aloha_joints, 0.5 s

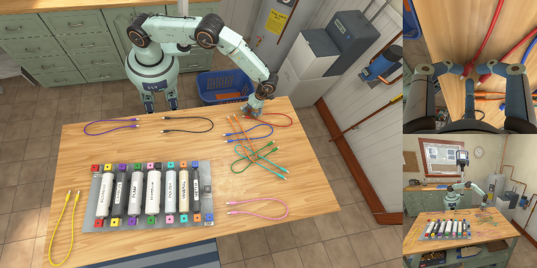R joints -54 62 58 -6 62 84, 364 515 17, -5 -9 -99, 89 -45 -1, 27, tips 0 -21 132, 19 10 132, -19 11 132. Torso joints 304. Base. Camera 894 81 937, -42 13 -90, 20 98 4
[-0.938, 1.075, 1.020, -0.102, 1.090, 1.459, 0.19, 0.000, -0.021, 0.132, 0.019, 0.010, 0.132, -0.019, 0.011, 0.132, 0.304, 0.000, 0.000, 0.000]

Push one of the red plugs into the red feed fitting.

[-0.941, 1.129, 0.944, -0.110, 1.153, 1.464, 0.19, 0.000, -0.021, 0.132, 0.019, 0.011, 0.133, -0.018, 0.011, 0.133, 0.304, 0.000, 0.000, 0.000]
